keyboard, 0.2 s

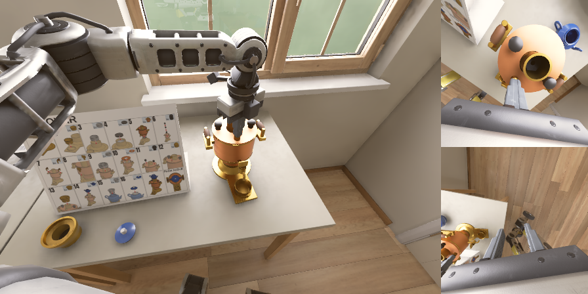R 367 159 134, 0 100 0, 53 0 -85, 42. L 49 303 352, 0 100 6, 79 -4 62, 0. Base. Head 11 46. Camera 524, 0 72 69, 100 0 0

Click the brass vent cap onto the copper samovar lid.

L> r3
